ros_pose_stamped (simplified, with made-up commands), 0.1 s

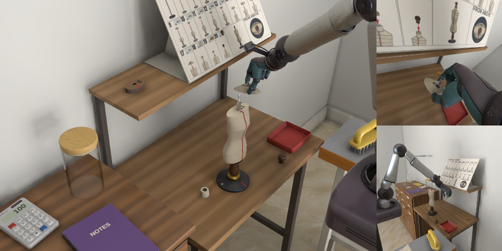R 588 -128 250, 22 23 -95, 72 -69 0, 20, tips 16 22 124, 15 70 125, 7 45 63, -10 42 56, -22 42 51. Base. Camera -146 976 1070, 54 -59 -60, -74 -67 0
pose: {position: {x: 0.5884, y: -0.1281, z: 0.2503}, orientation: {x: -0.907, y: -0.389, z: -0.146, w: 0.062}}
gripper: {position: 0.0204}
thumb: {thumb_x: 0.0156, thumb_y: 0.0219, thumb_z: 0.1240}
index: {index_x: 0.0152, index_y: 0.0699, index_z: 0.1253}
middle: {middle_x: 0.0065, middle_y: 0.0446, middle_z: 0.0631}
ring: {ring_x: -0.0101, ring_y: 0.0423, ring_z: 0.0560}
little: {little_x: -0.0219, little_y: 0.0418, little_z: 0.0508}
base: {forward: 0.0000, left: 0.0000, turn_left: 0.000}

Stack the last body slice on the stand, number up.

pose: {position: {x: 0.5702, y: -0.1288, z: 0.3001}, orientation: {x: -0.942, y: -0.297, z: -0.147, w: 0.047}}
gripper: {position: 0.0049}
thumb: {thumb_x: 0.0170, thumb_y: 0.0329, thumb_z: 0.1219}
index: {index_x: 0.0163, index_y: 0.0597, index_z: 0.1227}
middle: {middle_x: 0.0065, middle_y: 0.0446, middle_z: 0.0630}
ring: {ring_x: -0.0102, ring_y: 0.0425, ring_z: 0.0558}
little: {little_x: -0.0215, little_y: 0.0418, little_z: 0.0507}
base: {forward: -0.0001, left: 0.0001, turn_left: 0.000}
